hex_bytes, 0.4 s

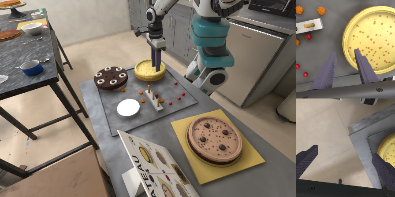R 43 327 1000, 0 100 0, -8 0 -100, 128. L 24 430 671, 0 100 0, -36 0 93, 42. Base. Camera 545, -3 71 70, 100 5 0

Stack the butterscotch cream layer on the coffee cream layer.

80080080080080080000080E7F887F800800800AB9800800800
